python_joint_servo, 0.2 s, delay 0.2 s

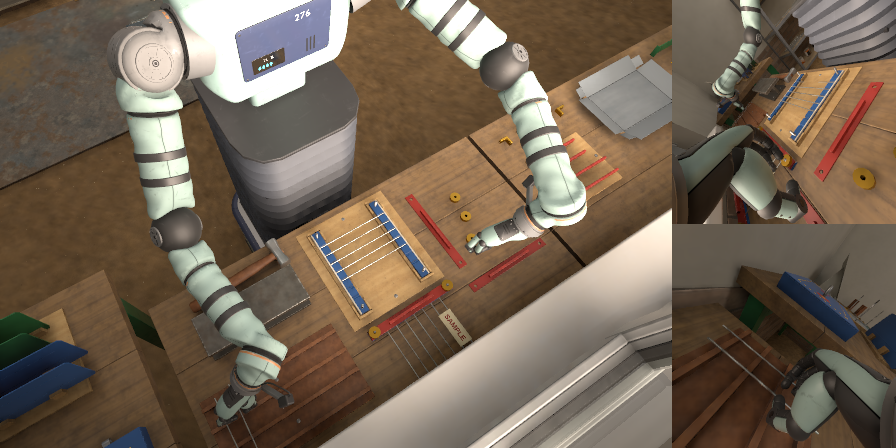R joints 39 25 -13 59 25 -103 137, 573 -406 17, 17 -1 -99, 0 -100 0, 4, tips 15 27 90, 15 52 92, 6 36 62. L joints 63 40 -53 51 134 -93 -63, 558 204 97, 0 0 -100, 21 98 0, 19, tips 14 -17 91, 14 -61 92, 5 -36 62. Torso joints 251. Base. Camera 709 -263 1001, -37 22 -90, 52 85 0
right.servo_j([0.681, 0.443, -0.234, 1.036, 0.432, -1.803, 2.391])
right.gripper.move(0.004)
right.move_thumb(0.015, 0.027, 0.090)
right.move_index(0.015, 0.052, 0.092)
right.move_middle(0.006, 0.036, 0.062)
left.servo_j([1.093, 0.695, -0.933, 0.881, 2.347, -1.617, -1.101])
left.gripper.move(0.019)
left.move_thumb(0.014, -0.017, 0.091)
left.move_index(0.014, -0.061, 0.092)
left.move_middle(0.005, -0.036, 0.062)
torso.move(0.251)
base.move(0.000, 0.000, 0.000)

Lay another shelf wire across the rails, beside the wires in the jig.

right.servo_j([0.686, 0.441, -0.239, 1.007, 0.421, -1.773, 2.399])
right.gripper.move(0.005)
right.move_thumb(0.015, 0.026, 0.090)
left.servo_j([1.093, 0.695, -0.934, 0.880, 2.348, -1.617, -1.101])
left.move_thumb(0.014, -0.016, 0.091)
